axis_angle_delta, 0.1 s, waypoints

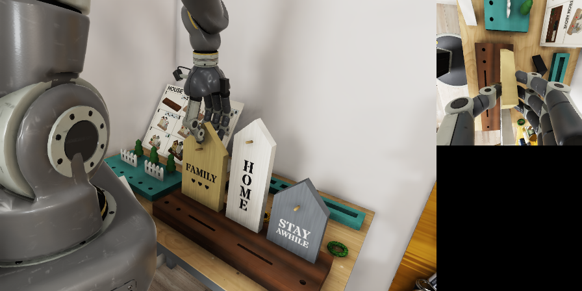R 450 225 250, 11 4 -99, 97 23 12, 18, tips 0 -23 176, 30 17 178, 0 18 179, -30 18 178. Base. Camera 41 -315 492, 60 71 -38, 78 -62 8

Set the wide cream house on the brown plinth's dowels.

position: 0.0 0.0 0.2; rotation: 0.47 -0.88 0.08 0.1; gripper: 0.3; thumb: 0.0 2.7 -1.2; index: 0.0 -1.7 -0.7; middle: 0.0 -1.5 -0.6; ring: 0.0 -1.3 -0.5
base: 0.0 0.0 0.0
